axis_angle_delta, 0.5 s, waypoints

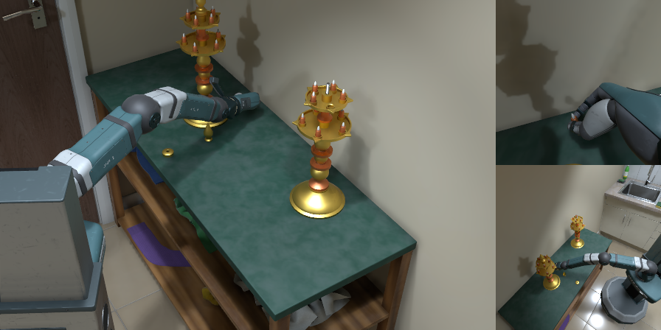R 789 -462 31, 84 10 -53, 12 -99 0, 0, tips 15 36 124, 16 57 125, 6 44 68. Base. Camera -988 -404 1253, 76 -3 -65, -4 -100 0

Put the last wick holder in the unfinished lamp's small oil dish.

position: -6.7 -1.7 7.5; rotation: 0.16 -0.27 0.95 0.2; gripper: 0.0; thumb: 0.2 1.4 -0.5; index: 0.3 -1.4 -0.5; middle: 0.0 0.0 -0.5
base: 0.0 0.0 -0.1
